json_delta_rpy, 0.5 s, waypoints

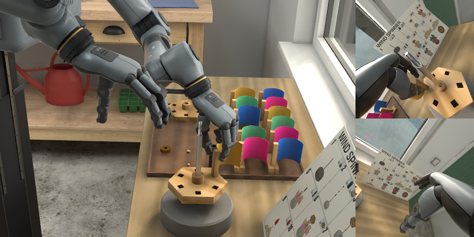R 466 -295 379, 22 1 -98, 97 6 22, 96, tips 17 -13 122, 29 106 123, 6 107 125, -18 107 121. L 543 -19 169, 6 -2 -100, -96 26 -7, 11, tips 17 -27 124, 25 -66 125, 6 -44 74, -13 -40 66. Base. Camera 828 -1047 812, -31 83 -47, 93 36 2

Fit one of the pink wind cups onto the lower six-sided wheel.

{"right": {"position": {"x": -0.3, "y": 0.1, "z": -0.1}, "thumb": {"thumb_x": 0.0, "thumb_y": 0.1, "thumb_z": 0.0}, "index": {"index_x": 0.0, "index_y": -0.1, "index_z": 0.0}, "middle": {"middle_x": 0.0, "middle_y": -0.1, "middle_z": 0.0}, "ring": {"ring_x": 0.0, "ring_y": -0.1, "ring_z": 0.0}}, "left": {"position": {"x": 21.0, "y": 31.4, "z": 50.6}, "rotation": {"roll": -0.2, "pitch": 0.3, "yaw": -6.6}, "thumb": {"thumb_x": 0.2, "thumb_y": -0.2, "thumb_z": 0.0}, "index": {"index_x": 0.4, "index_y": 0.0, "index_z": 0.0}, "middle": {"middle_x": 0.0, "middle_y": 0.0, "middle_z": -0.6}, "ring": {"ring_x": -0.3, "ring_y": 0.1, "ring_z": -0.2}}, "base": {"forward": -0.1, "left": 0.0, "turn_left": 0.0}}
